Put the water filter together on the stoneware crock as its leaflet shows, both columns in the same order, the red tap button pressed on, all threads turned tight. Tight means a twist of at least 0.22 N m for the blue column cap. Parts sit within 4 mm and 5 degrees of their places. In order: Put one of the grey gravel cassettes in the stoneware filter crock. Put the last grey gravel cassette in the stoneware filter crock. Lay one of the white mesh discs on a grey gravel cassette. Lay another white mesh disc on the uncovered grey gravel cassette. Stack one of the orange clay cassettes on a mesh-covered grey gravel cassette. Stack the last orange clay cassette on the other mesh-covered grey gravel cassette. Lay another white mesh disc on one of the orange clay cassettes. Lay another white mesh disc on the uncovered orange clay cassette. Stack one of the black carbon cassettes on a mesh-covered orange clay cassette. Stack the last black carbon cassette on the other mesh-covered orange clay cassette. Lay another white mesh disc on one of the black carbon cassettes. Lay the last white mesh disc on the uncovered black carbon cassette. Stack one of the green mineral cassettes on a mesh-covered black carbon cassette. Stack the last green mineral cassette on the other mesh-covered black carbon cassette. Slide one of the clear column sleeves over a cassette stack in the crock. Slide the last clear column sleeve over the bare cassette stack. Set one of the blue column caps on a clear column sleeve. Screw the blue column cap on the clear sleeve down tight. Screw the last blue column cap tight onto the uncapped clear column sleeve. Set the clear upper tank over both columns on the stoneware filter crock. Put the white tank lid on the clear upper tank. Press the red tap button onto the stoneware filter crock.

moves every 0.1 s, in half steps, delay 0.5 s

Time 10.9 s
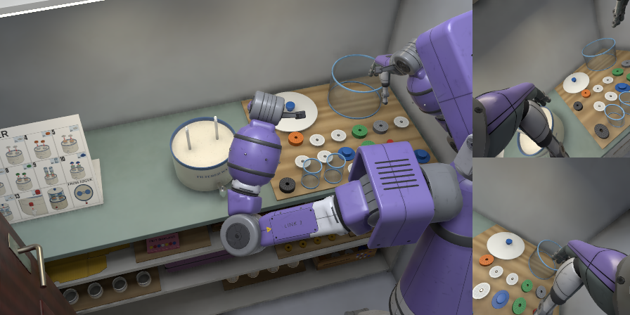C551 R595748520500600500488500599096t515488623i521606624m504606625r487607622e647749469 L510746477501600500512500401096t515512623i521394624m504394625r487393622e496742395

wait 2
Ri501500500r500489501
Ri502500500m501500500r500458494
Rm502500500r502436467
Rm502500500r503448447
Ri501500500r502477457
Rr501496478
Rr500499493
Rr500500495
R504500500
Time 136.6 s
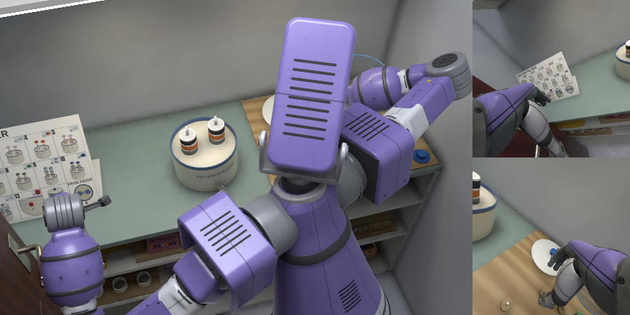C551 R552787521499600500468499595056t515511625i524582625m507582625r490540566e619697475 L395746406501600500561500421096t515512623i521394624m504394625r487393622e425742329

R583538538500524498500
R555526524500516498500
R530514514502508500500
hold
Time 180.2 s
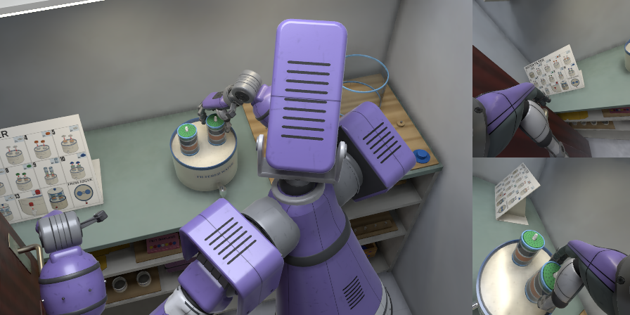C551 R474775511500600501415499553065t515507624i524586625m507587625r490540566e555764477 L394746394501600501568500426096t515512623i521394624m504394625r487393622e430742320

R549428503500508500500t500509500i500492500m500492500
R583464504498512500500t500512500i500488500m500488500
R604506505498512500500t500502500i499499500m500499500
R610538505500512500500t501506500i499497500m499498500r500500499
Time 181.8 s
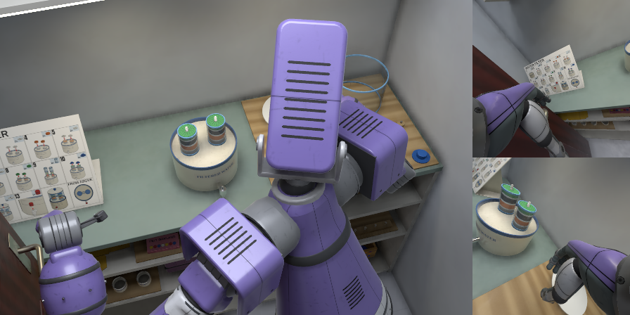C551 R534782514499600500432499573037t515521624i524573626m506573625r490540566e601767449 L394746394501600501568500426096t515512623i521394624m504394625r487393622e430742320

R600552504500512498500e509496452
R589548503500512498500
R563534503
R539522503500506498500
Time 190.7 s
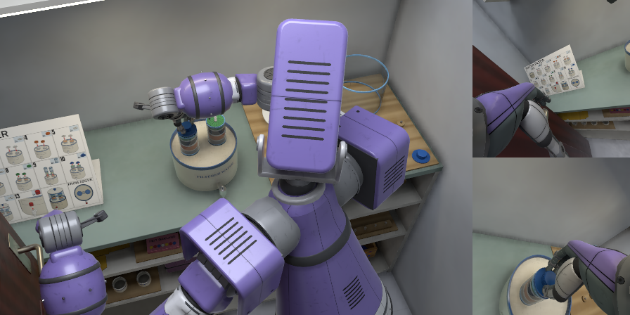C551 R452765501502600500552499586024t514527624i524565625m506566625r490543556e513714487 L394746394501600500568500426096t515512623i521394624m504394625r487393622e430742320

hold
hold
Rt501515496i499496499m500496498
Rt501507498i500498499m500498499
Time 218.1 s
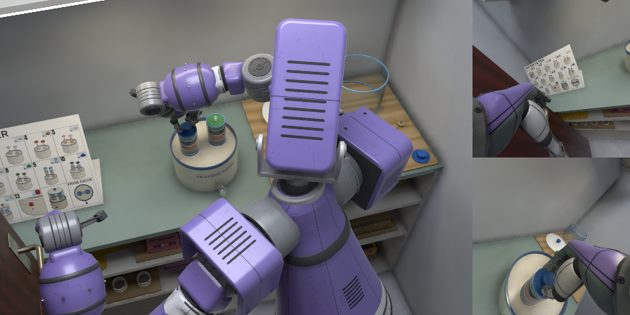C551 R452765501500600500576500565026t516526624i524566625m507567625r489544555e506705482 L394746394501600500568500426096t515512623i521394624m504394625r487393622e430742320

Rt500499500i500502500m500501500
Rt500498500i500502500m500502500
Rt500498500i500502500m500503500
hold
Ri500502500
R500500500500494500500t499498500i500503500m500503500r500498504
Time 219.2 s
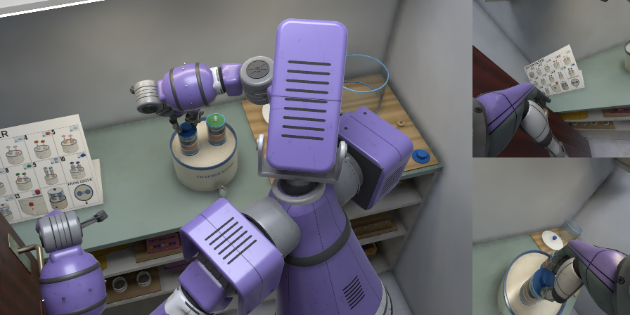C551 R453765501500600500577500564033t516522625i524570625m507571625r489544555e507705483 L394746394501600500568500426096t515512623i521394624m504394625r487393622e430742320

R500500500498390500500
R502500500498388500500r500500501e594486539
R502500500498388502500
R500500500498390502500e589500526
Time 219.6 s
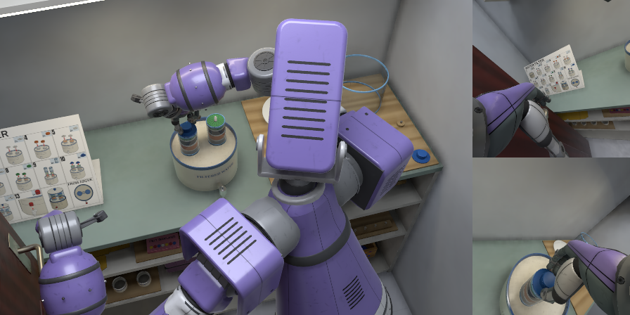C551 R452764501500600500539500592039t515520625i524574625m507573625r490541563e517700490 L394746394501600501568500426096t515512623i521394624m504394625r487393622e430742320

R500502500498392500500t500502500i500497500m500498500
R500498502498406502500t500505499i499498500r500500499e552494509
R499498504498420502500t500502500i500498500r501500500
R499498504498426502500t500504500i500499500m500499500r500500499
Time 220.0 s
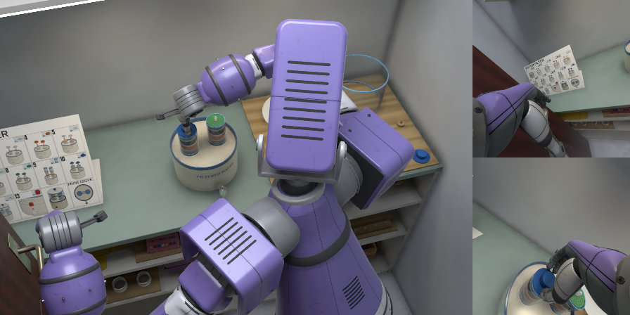C551 R453764501501600500467500594039t515520625i524574625m507573625r490540566e532697497 L394746394501600501568500426096t515512623i521394624m504394625r487393622e430742320

R498502502498432500500t500499500r500500501
R496500503498432500500t500499500e499546504
R498502502498430500500e492570503
R500504502500434502500e482570499
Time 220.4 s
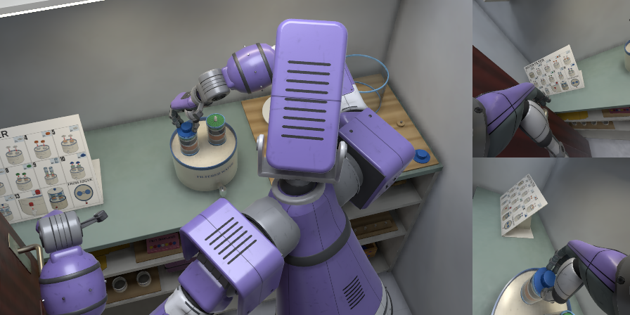C551 R453764501501600501407500536034t515523624i524572625m507572625r490540566e548696501 L394746394500600501568500426096t515512623i521394624m504394625r487393622e430742320

R500504500500438502500t500501500i500499500m500499500
R500504500500460500500t500505500i500495500m500495500
R500504500
Rt500504500i500495500m500495500
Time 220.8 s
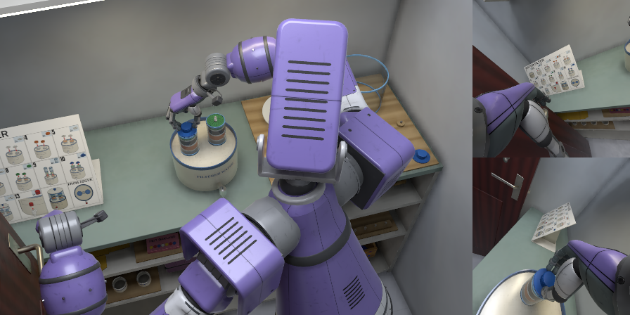C551 R453764501501600500401501485033t515523624i524571625m507571625r490540566e548705502 L394746394501600500568500426096t515512623i521394624m504394625r487393622e430742320

Ri499500500m499500500r500500499
Rt501507498i499498499m499498498r500500498
Rt501511497i499496499m499495498r500500497
R500500502500518500500m500495498r500500497
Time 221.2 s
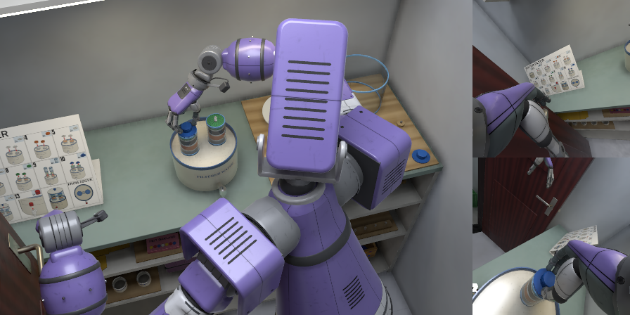C551 R453765501500600500413500451029t515525624i524568625m507569625r490540566e544712501 L394746394501600500568500426096t515512623i521394624m504394625r487393622e430742320

R500500500500542500500t501510498i500495499m500494499r500500497
R500500500502562500500r500500497
R500500500500572500500r500500497
R500502500500576500500i499495499r500500497
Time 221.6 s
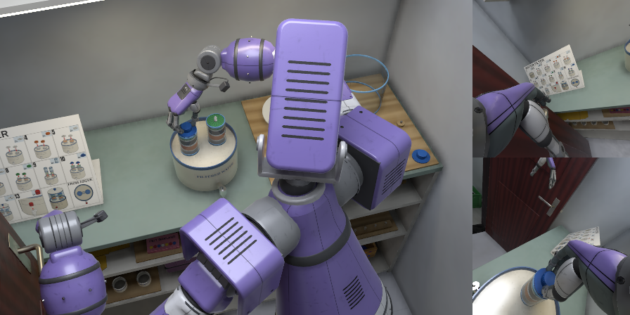C551 R453765501500600500413500451026t515526624i523567625m506568625r490540565e544712501 L394746394501600500568500426096t515512623i521394624m504394625r487393622e430742320

R500502500500576500500
R500500500500578500500r500501497
R500500500500584500500
R500500502500596500500
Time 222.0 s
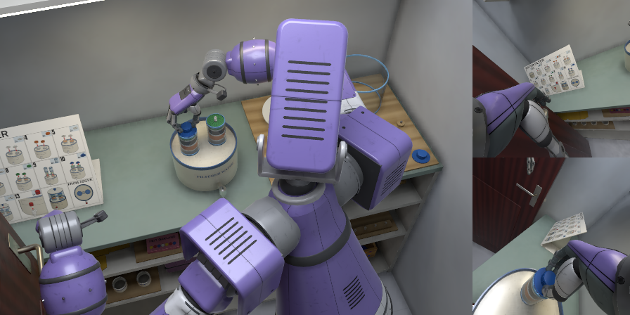C551 R453765501500600500400500490026t515527624i524567625m506567625r490540561e550707502 L394746394501600501568500426096t515512623i521394624m504394625r487393622e430742320

R500500502500608500500m500494498r500501499
R500500502500612500500e416502480
R500500502502606500500
R500500502502586500500t500510497i498494498m500495498r500501499
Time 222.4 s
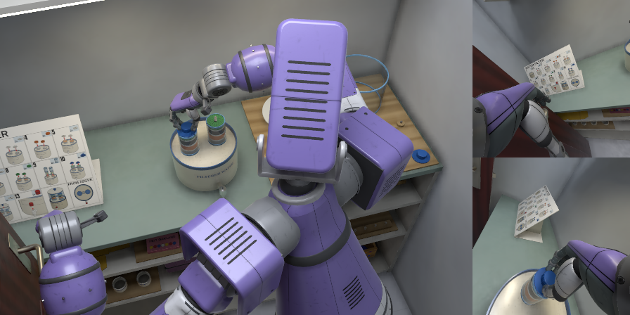C551 R453765501501600500411501546025t515527624i524567625m506568625r490541557e548704502 L394746394501600500568500426096t515512623i521394624m504394625r487393622e430742320

R502500500502560500500e447504479
R502500500502532500500
hold
hold
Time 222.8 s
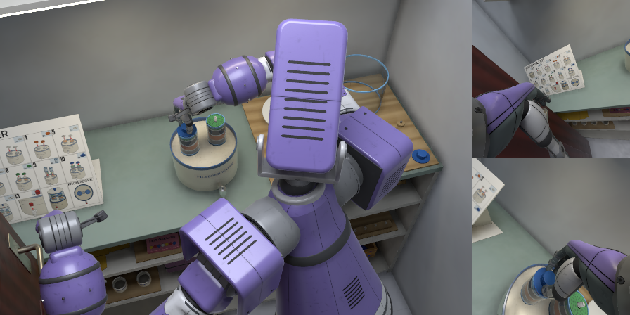C551 R452765501500600500472500596025t515526624i524567625m506567625r490542557e532705498 L394746394501600500568500426096t515512623i521394624m504394625r487393622e430742320

hold
Rt501516496i499493498m500494497r500500501
Rt502528491i498487496m500488495
R502500502500502498500t504537485i498482494m499483493
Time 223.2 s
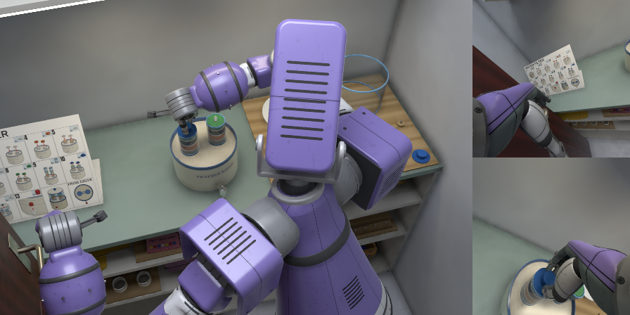C551 R452765501499600500501500600026t515526624i524567625m506567625r490543556e525706495 L394746394501600500568500426096t515512623i521394624m504394625r487393622e430742320

R502498502500516498500i498481494
R502498502500532500500t504537484m499483493
R500500502500544500500r500500499
R502500502500548500500i496481493e463494479
R502500502500550500500e462478475
R502500502500548500500e462478473
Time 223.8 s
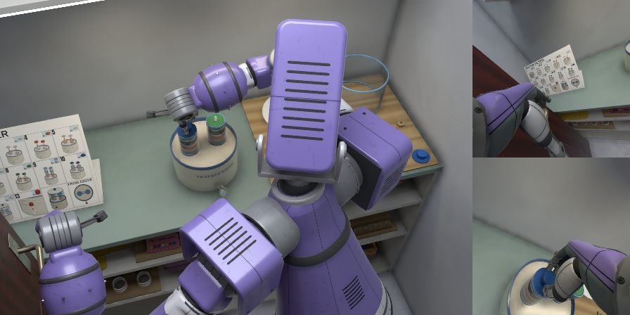C551 R452765501500600500506500600023t515527624i524566625m505565625r490543557e524706494 L394746394501600501568500426096t515512623i521394624m504394625r487393622e430742320

R502498502500544500500
R502498502500536500500
R502500500500522500500
hold
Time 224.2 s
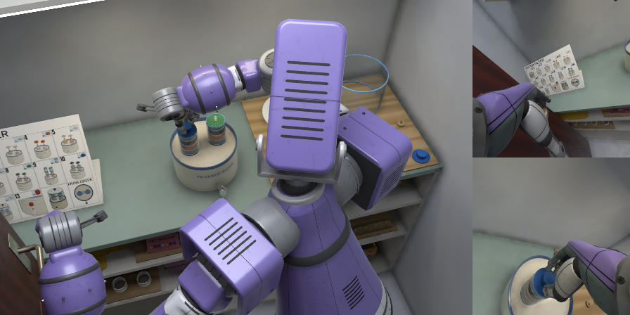C551 R452765501500600500539500592023t514527624i524565625m505565625r490543556e516705490 L394746394501600500568500426096t515512623i521394624m504394625r487393622e430742320

hold
hold
R502500502500514498500
R504500501500530498500e480494485
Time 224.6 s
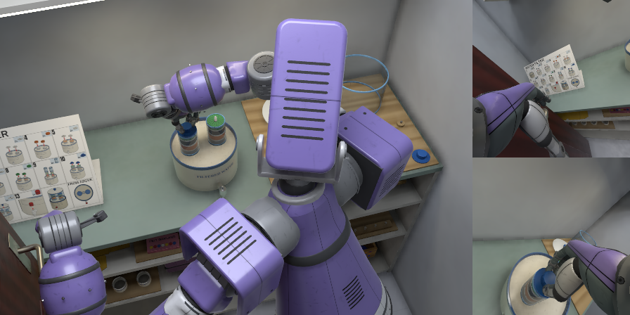C551 R452765501500600500562500579023t514527624i524565625m505565625r490543556e510705486 L394746394501600500568500426096t515512623i521394624m504394625r487393622e430742320

R504500499500540500500
R502498500500544500500e472502476
R502498500498542500500
R502500500500538500500
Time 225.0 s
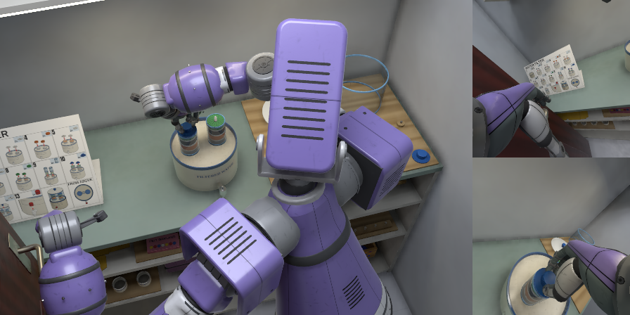C551 R452765501500600500563500577023t514527624i524565625m505565625r490543556e510705486 L394746394501600500568500426096t515512623i521394624m504394625r487393622e430742320

R504500499500522500500t506537483
hold
hold
Rt504529489i497486495m500487495
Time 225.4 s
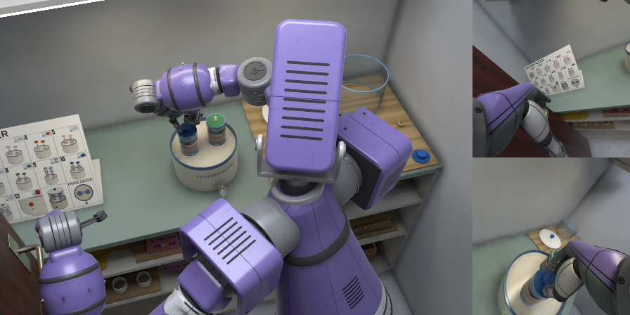C551 R452765501500600500583500555023t514527624i524565625m505565625r490543556e505705481 L394746394501600501568500426096t515512623i521394624m504394625r487393622e430742320

Rt501510498i499495499m500495499
Rt500499500i500501500m500501500
Ri500501500
Rt500499500i500502500m500502500
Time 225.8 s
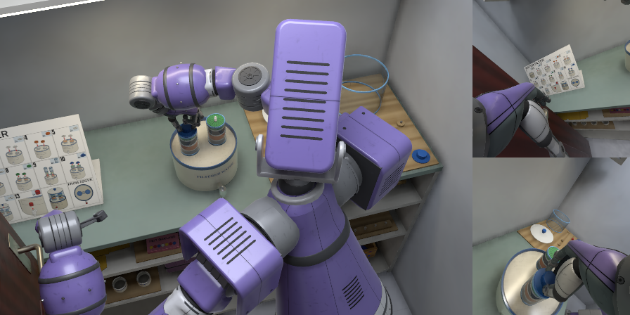C551 R452765501500600500590500543023t514527624i524565625m505565625r490543556e502707478 L394746394501600500568500426096t515512623i521394624m504394625r487393622e430742320

R500500500t499499500i500502500m500503500
Rt499497499i500505500m500505500r500499502
Rt500497499i500504500m501503500r500499505
Rt501499500i500502500m501502500r500497506
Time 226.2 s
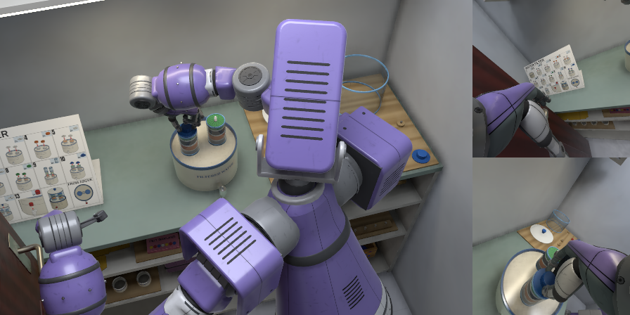C551 R453765501500600500590500543027t514524625i524567625m505566625r490543556e502707478 L394746394501600500568500426096t515512623i521394624m504394625r487393622e430742320

Rr500498506
R500500500500496500500r500499505
R500498500500482500500t500501500r500500504
R500496500500462500500
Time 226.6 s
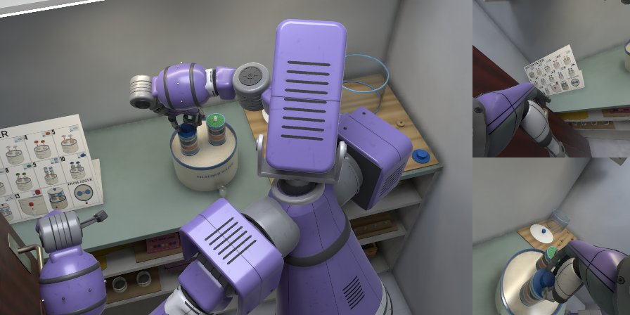C551 R453765501500600500590500543034t514522624i524571625m505571625r490542558e502707478 L394746394501600500568500426096t515512623i521394624m504394625r487393622e430742320

R500498500500436500500e539474535
R500500502500418500500
R500502500498426500500
R500502498498448500500t500503500i500498500m501498500
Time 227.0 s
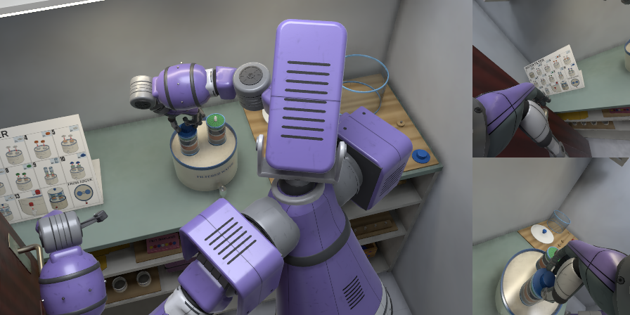C551 R453765501500600500587500548034t515522624i524571625m506571625r490540565e503706480 L394746394501600500568500426096t515512623i521394624m504394625r487393622e430742320

R500502500500474500500t500508500i500492500m501492500
R500500500500492500500t500504500i500497500m500497500
Rt501510498i499496499m500497499r500500499
Rt502523492i498491497m499492496r500500497
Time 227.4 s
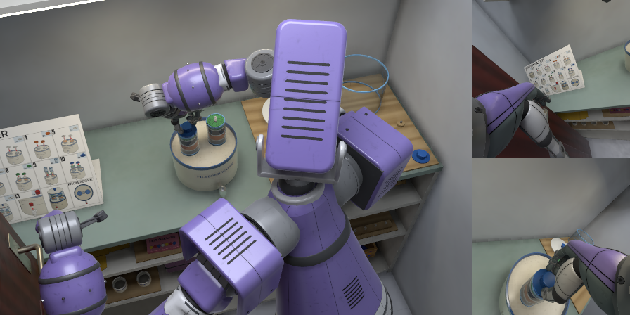C551 R453765501500600500552500585034t515522624i524571625m506571625r490540566e512701487 L394746394501600501568500426096t515512623i521394624m504394625r487393622e430742320

Rt504535485i497483494m499484493
R500500502500504500500t504535485i498483494m499484493r500500497
R500498502500516500500t504535485i497480493m500483493r500500497
R503498504500530500500e482504486
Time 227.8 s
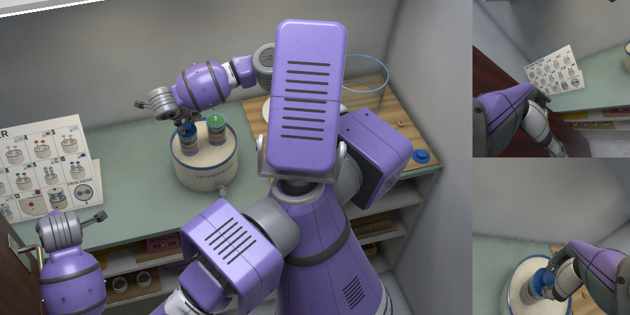C551 R453765501500600500541500591027t515525624i524567625m506567625r490540566e515701489 L394746394501600501568500426096t515512623i521394624m504394625r487393622e430742320

R502498502502540500500r500500497
R502498502502546500500t506536484r500501497
R502500502500546500500
R502500502500538500500
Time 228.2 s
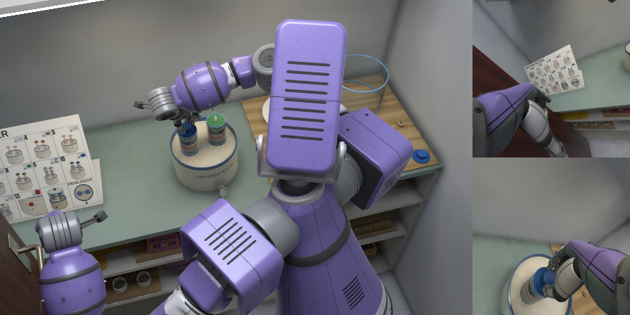C551 R452765501500600500545500589023t514528624i524567625m506566624r490540562e514701488 L394746394501600501568500426096t515512623i521394624m504394625r487393622e430742320

R502500500500522500500t509537484i498482494r500501498
R502498500500508500500
hold
Rt510537484i496483494r500501499
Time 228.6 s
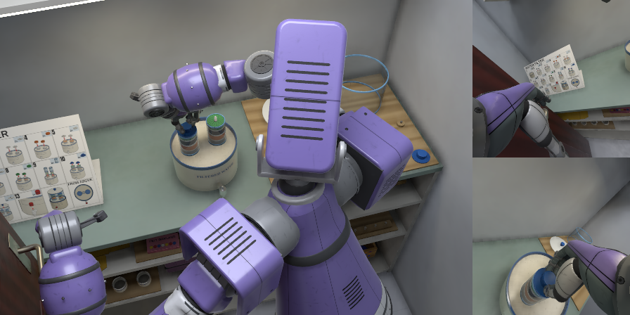C551 R452765501500600500570500571023t512528624i524566625m507566624r490541558e508704484 L394746394501600500568500426096t515512623i521394624m504394625r487393622e430742320

Rt508529490i497487496m499487495
Rt503510498i499496499m499495499
Rt500499500i501500500m500501500r500499501
Rt500499500i500501500m500501500
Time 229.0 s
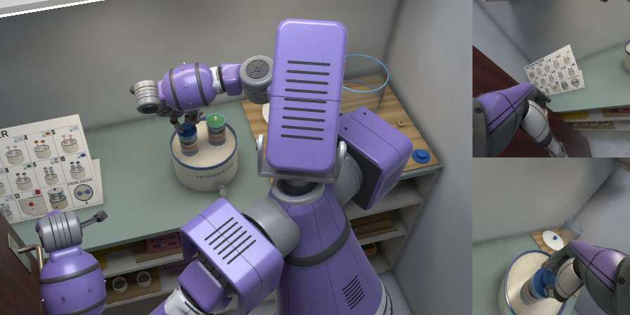C551 R452765501500600500577500564023t511528624i525565625m507566624r490542556e506705482 L394746394501600500568500426096t515512623i521394624m504394625r487393622e430742320

Rt500499500i500502500m500502500
Rt500499500i500503500m500502500
Rt501496500i500505500m500504500r500500501
Rt502496500i499504500m500503500r500499505
Rt503498500i499502500r500499505
Ri499500500r500499506
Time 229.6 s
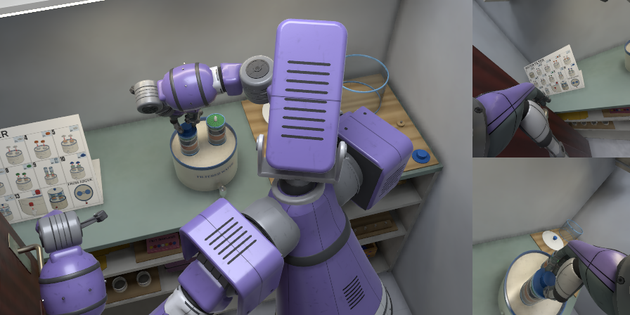C551 R453765501500600500577500564028t511524624i525567625m507568625r490542557e506705482 L394746394501600500568500426096t515512623i521394624m504394625r487393622e430742320

R500500500500496500500t502499500i499502500m499502500r500499505
R500498500500476500500e514484510
R500496500500450500500m500502500r500500502
R502494502500422500500
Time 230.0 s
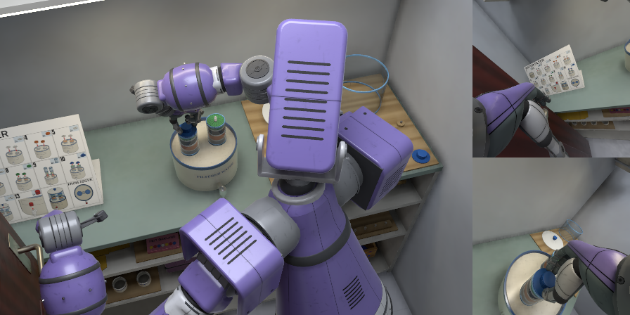C551 R453765501500600500577500564035t513521624i525571625m507571625r490541561e506705483 L394746394501600500568500426096t515512623i521394624m504394625r487393622e430742320

R502498502500400500500
R500498500500392500500e579470545
R500500498498388500500
R500498498498386500500e595482541
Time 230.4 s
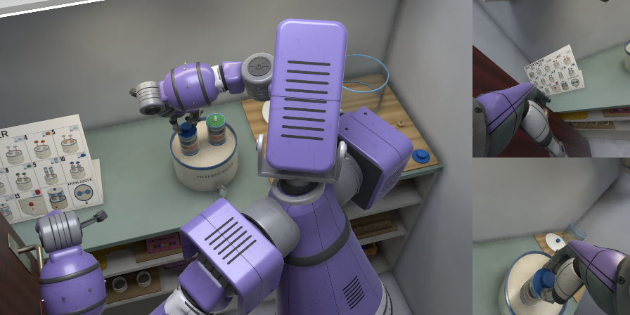C551 R452764501500600500564500577038t515520624i524573625m506573625r490540565e510702485 L394746394501600501568500426096t515512623i521394624m504394625r487393622e430742320

R502500500498388500500
R502500502498386500500e593498527
R500498502498390502500t500502500i500498500m500498500
R498498502498406502500t500505500i500499500e552494509
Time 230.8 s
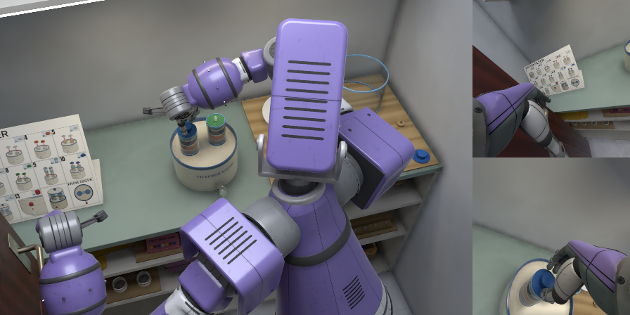C551 R452764501500600500490500599038t515520624i524573625m507574625r490540566e526697495 L394746394501600501568500426096t515512623i521394624m504394625r487393622e430742320

R498502502498422502500t500502500
R498498502498428502500t500503500i500499500m500499500
R500500502498430502500t500499500
R498500502498432502500
